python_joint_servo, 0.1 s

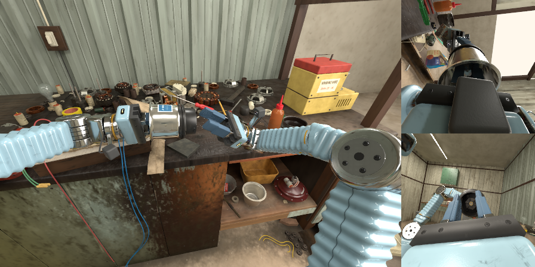R joints 13 20 11 107 91 108 39, 444 -106 190, -18 80 57, 95 1 30, 35. L joints 13 10 28 104 72 67 -34, 450 -15 188, 0 -100 0, -27 0 96, 20. Torso joints 255. Camera 60 -17 416, 81 -15 -57, -18 -98 0
right.servo_j([0.230, 0.345, 0.189, 1.876, 1.591, 1.884, 0.673])
right.gripper.move(0.035)
left.servo_j([0.224, 0.178, 0.490, 1.819, 1.257, 1.175, -0.586])
left.gripper.move(0.020)
torso.move(0.255)

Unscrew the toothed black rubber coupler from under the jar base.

right.servo_j([0.227, 0.316, 0.175, 1.870, 1.562, 1.844, 0.700])
right.gripper.move(0.038)
left.servo_j([0.229, 0.177, 0.496, 1.815, 1.255, 1.176, -0.755])
left.gripper.move(0.000)
